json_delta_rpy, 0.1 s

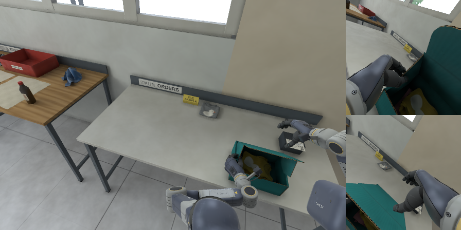R 572 -48 341, 25 23 -94, 90 30 31, 80, tips 15 -1 124, 21 95 125, 4 94 125, -13 95 122, -28 95 107. L 536 101 151, 88 -29 -38, -35 -93 -12, 0, tips 15 -40 125, 21 -56 125, 4 -53 126, -12 -53 121, -28 -50 109. Base. Camera -106 276 923, 72 22 -66, 32 -95 4

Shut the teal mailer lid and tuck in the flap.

{"right": {"position": {"x": -3.7, "y": 1.7, "z": -3.3}, "grip": 0.84}}
